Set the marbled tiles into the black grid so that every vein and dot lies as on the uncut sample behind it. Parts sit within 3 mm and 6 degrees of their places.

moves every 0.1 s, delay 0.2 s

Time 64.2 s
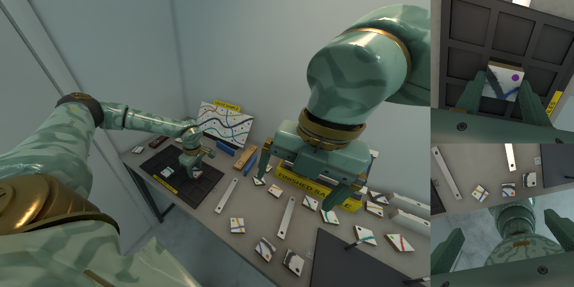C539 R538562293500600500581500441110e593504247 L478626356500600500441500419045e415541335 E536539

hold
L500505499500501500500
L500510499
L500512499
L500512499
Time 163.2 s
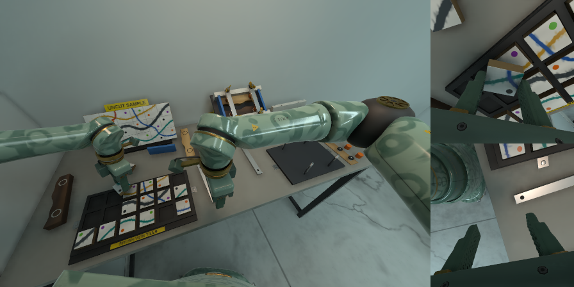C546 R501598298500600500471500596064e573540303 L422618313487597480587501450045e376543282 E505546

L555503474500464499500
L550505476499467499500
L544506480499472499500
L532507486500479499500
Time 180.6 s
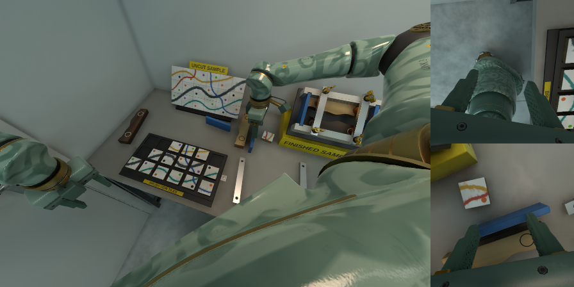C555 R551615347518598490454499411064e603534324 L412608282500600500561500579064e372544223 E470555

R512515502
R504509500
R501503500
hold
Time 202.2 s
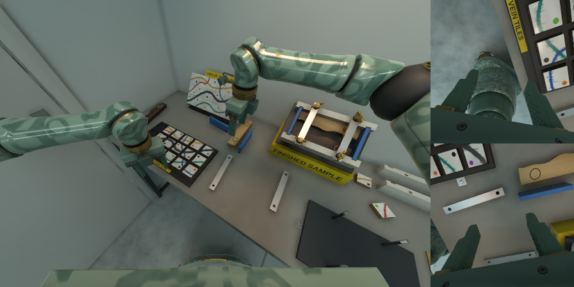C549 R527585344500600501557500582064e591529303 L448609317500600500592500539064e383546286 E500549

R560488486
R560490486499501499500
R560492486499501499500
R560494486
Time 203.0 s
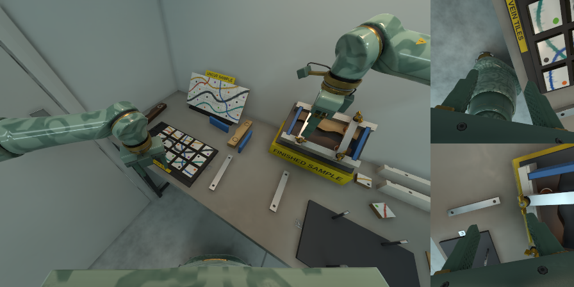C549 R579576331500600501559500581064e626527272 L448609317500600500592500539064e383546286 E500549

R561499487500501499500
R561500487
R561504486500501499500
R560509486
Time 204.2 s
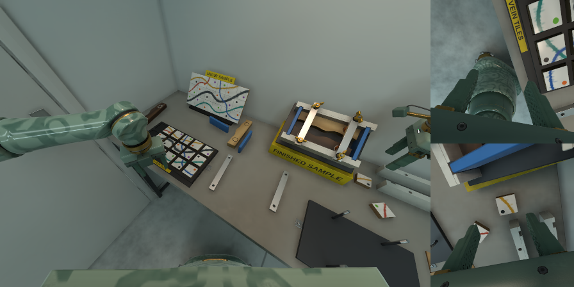C549 R644603315500600500561500579064e637538245 L448609317500600500592500539064e383546286 E500549

R503535499
R502522500
R501511499
R500503499
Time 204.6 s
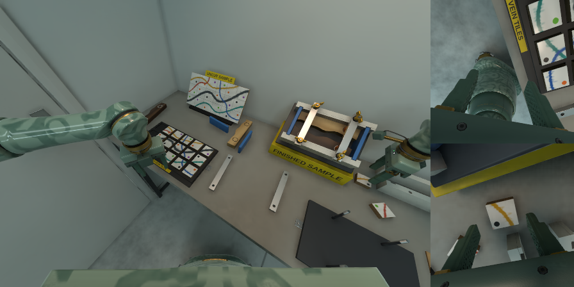C549 R647622315499600500562501579064e636540249 L448609317500600500592500539064e383546286 E500549

hold
hold
R500507500500499500500
R500514500500498499500
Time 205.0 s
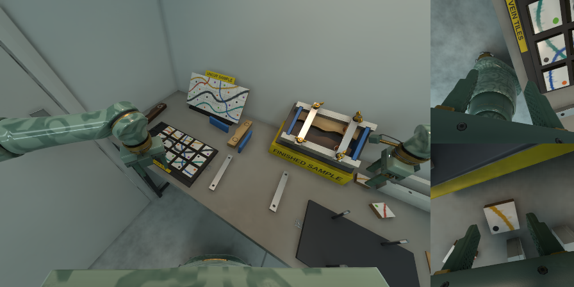C549 R647623315500600500562500579064e636540249 L448609317500600500592500539064e383546286 E500549

R500515500
R500512500
R500507499
R500503499500500500472
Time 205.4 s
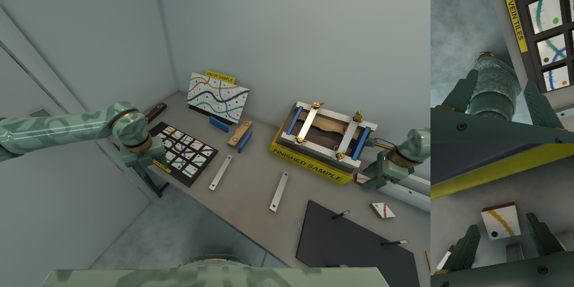C549 R647629315500600500560500580064e636541252 L448609317500600500592500539064e383546286 E500549

hold
hold
hold
R500498500500500500490 L501499500
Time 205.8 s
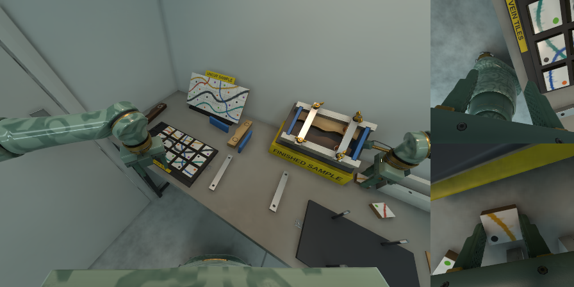C549 R647630315500600500560500580045e636541252 L448609317500600500592500539064e383546286 E500549

R500491500500500500490 L508494500
R500481500 L519489502
R499471499 L534489504
R498462499 L546493507
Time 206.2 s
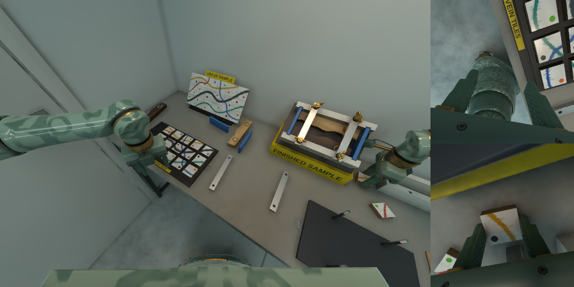C549 R647628315501600500560500580045e636541251 L451607317500600500592500539064e384546287 E500549

R494450499 L555497509
R489441498 L559499509
R481439495 L554502507
R473442493 L546506506
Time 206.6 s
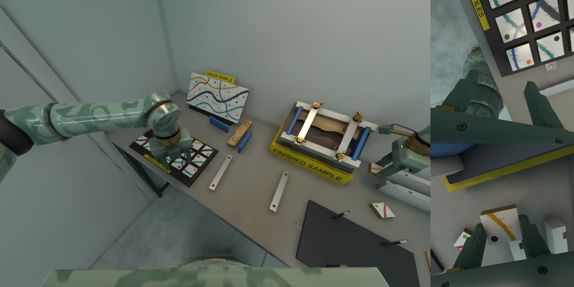C549 R644605314501600500561499580045e637538243 L475605321499600500592501539064e405546302 E500549

R462451491 L531509504
R453460489 L518510503
R450472488 L507506502
R453485489 L501502500
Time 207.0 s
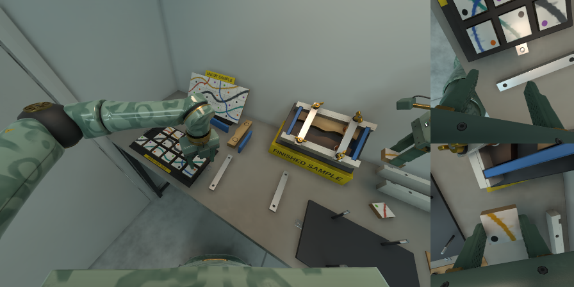C549 R631585312501600501561499579045e638536240 L489608323499600500592501539064e418548307 E500549

R464493491
R477498494
R488500497
hold
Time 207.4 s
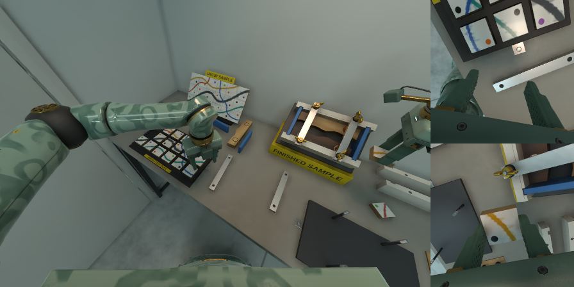C549 R614579308501600500561499579045e638535241 L490609323500600500592500539064e420550307 E500549

hold
hold
B501502501
B504507504
B508513509
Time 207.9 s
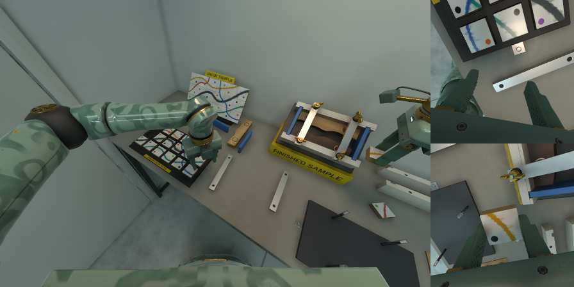C549 R612579308500600500561500579045e638535241 L490609323500600500592500539064e420550307 E500549

B513520514
B516527518
B519533521
B522537524
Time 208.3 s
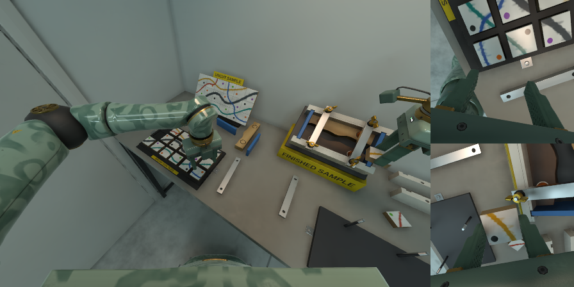C549 R612580308500600500561500579045e637535241 L490609323500600500592500539064e419550307 E500549

B524540527
B524542528
B525544529
B525543528
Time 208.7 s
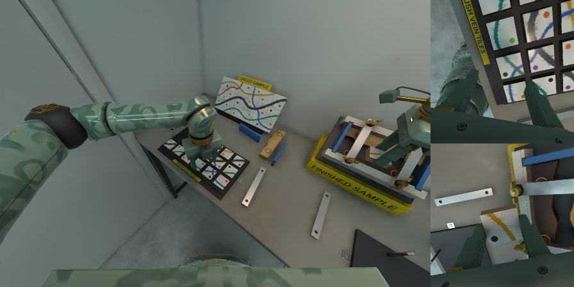C549 R612579308500600500561500579045e638535241 L490609323500600500592500539064e420550307 E500549

B524541527
B523539525
B520534523
B517529519
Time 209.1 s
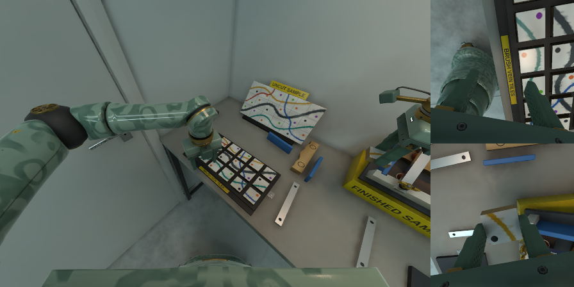C549 R612579308500600500561500579045e640535238 L490609323500600500592500539064e423550306 E500549

B514523515
B510516511
B505509507
hold
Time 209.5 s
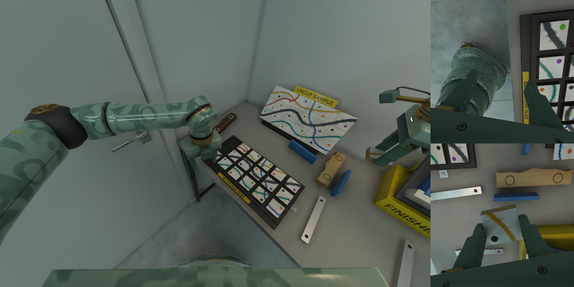C549 R612579308500600500561500579045e638535241 L490609323500600500592500539064e420550307 E500549

hold
hold
hold
hold
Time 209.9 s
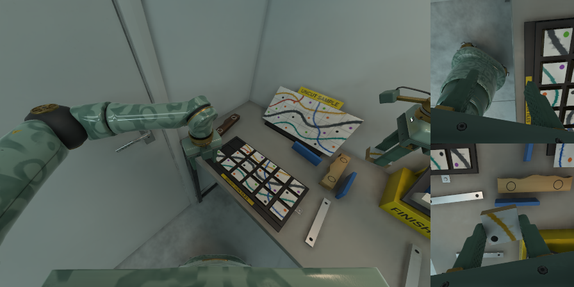C549 R612579308500600500561500579045e637535242 L490609323500600500592500539064e420550307 E500549

hold
hold
E495500
E474501
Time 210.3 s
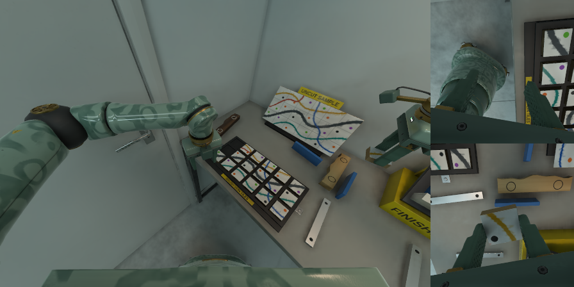C549 R612579308500600500561500579045e638535241 L490609323500600500592500539064e420550307 E500549

E443503
E409505
E385506
E375507
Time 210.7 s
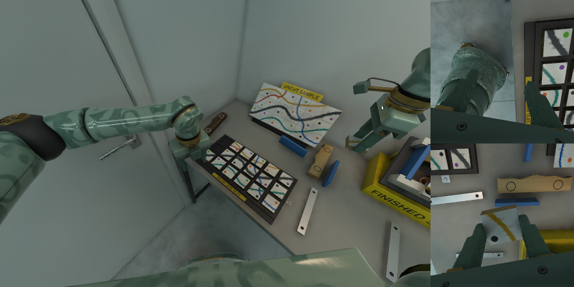C549 R600579323500600500549500587045e635535261 L477609321500600500586500552064e410550295 E491549

E382507
E405505
E440503
hold
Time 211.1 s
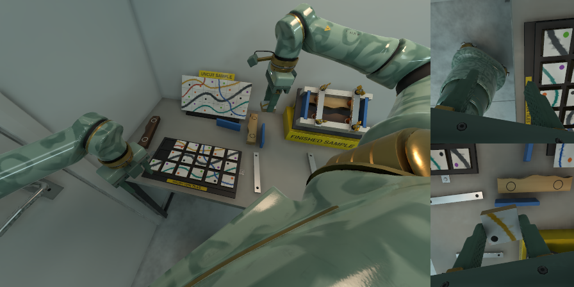C551 R535579363500600500494500600045e598535330 L433608296500600500544500590064e390549237 E459551

hold
hold
hold
hold
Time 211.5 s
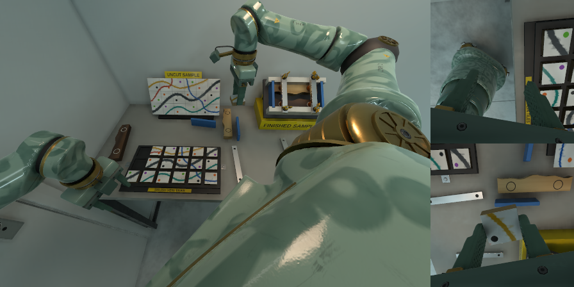C551 R521579366500600500484500599045e588535340 L427608288500600500535500594064e391549226 E453552

hold
R491499497500501500500
R479499494
R466500491500502500500
R456501489500503500500
R448502488500503500500
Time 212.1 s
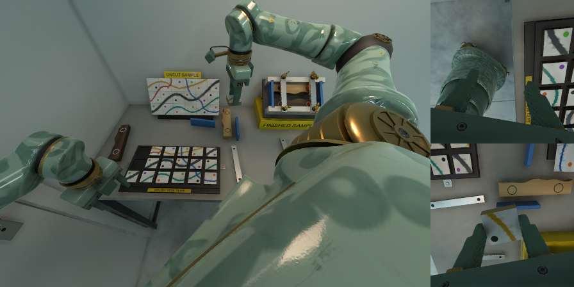C551 R515579365500600500485500599045e581533344 L427608288500600500535500594064e390549226 E453552

R444503487500503500500
R443504486500503501500
R443505486500503501500
R444507486500503501500e445499508
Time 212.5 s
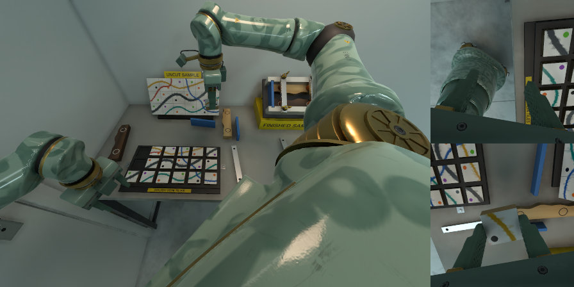C551 R492580360501600500490500599045e560530353 L427608288500600500535500594064e391549226 E453552

R444509486500504501500e446499503
R443511487500504501500
R445513486500503501500
R446518486500503501500
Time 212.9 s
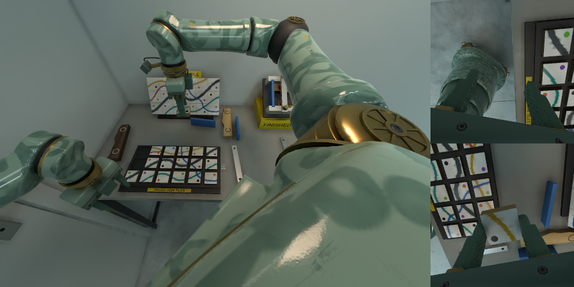C551 R467584354501600500495500600045e535531354 L427609289500600500535500594064e391549226 E453552

R446521488500503501500
R448526488500503501500
R452531489500503501500
R459538491
